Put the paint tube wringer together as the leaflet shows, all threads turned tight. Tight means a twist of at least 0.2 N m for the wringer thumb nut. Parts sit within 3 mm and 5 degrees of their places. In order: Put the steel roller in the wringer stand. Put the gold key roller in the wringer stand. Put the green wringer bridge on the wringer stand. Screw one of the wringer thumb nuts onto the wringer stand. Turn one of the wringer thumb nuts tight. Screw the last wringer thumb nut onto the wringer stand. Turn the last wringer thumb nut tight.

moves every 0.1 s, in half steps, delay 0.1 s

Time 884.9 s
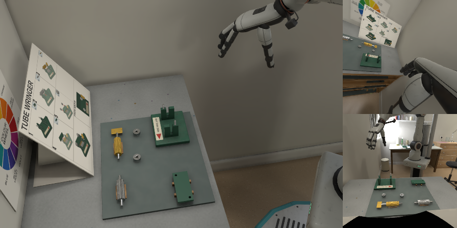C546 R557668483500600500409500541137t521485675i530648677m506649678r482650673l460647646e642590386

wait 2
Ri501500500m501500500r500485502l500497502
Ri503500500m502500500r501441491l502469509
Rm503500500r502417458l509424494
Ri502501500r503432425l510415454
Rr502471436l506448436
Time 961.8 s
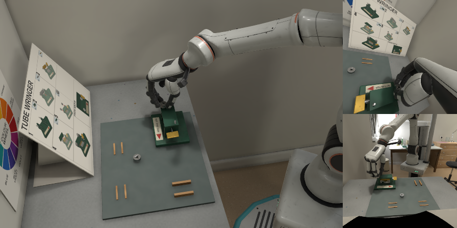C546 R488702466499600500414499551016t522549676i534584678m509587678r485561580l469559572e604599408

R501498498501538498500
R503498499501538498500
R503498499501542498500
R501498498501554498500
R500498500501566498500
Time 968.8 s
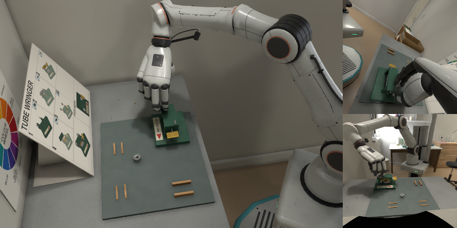C546 R488702467499600500480500402019t521547677i534587679m509588678r486557594l470556585e570621437

Rt501512496i499491497m499492497r500500497l500500497
R503498499t502519493i498487496m499489496r500500496l501500496
Rt502519493r500500496
Rt502520494m500490497r500500496l501501496
R503498499500508500500t502520494i498489497m500490496r500500496
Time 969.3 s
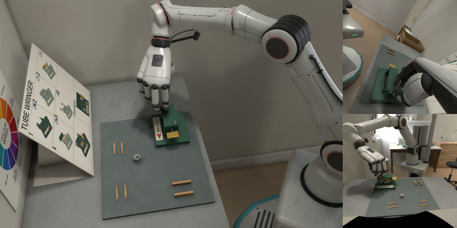C546 R488703467499600500480500402016t522549676i534584678m508587677r486557590l470556581e570622438

R503498499500526500500m500489496r500501496l501501497
R503498499500546500500t502522492i498488496r500501496l500501497
R503498499502570501500t503524492m500488495r500501496l500501497
R504498498502586501500t503525490i497487495m500487494r499501496l500501497
R504498498501594503500t503525491i497488496l500501497
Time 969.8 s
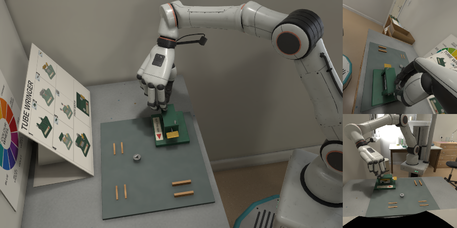C546 R488703467501600500449500414015t521549676i534584678m509586677r486558584l470558576e577615434

R504498498502592504500m499488495r499502498
R504498498503586502500
R504498498503578502500
R504498498502566504500r500502498l500501499
R504498498505556503500
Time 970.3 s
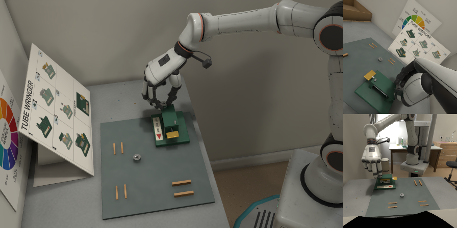C546 R488703466501600499402501479015t521549676i534584678m508586677r486560580l469559573e595602419

R503498499504550500500
R503498499503548499500
R503498499502544501500t503523492
R503498499504538500500
R503498499503536499500
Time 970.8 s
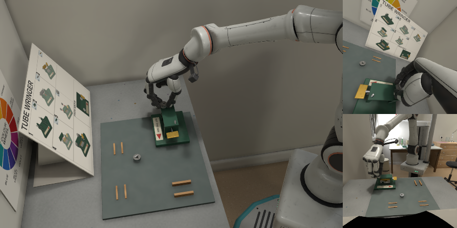C546 R488703466500600499404500527015t521549676i534584678m508586677r486561579l469560572e602599411

R503498499503536499500
R503498499503536499500
R503498499501536498500
R503498499501536498500
R503498499501538498500
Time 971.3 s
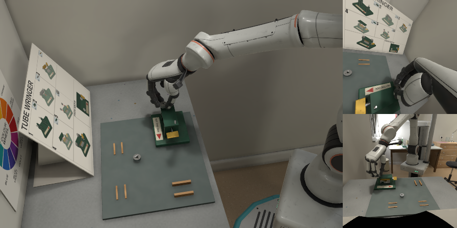C546 R488703466499600499419500558015t522549676i534584678m508586677r486561579l469560572e603599408

R503498499501538498500
R502498501501544498500
R502498501501558498500
R500498500501568498500t501522492
R500498500501578498500
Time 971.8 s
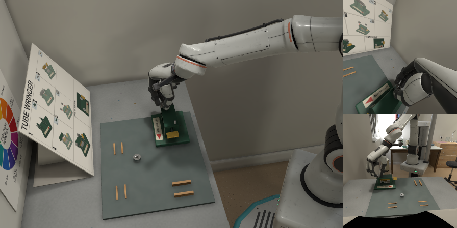C546 R488703466499600499450500587015t522549676i534584678m508586677r486561579l469560572e599600407

R500498500501588498500
R501498503501592498500
R501498503499592497500
R501498503499592497500
R501498503499592497500
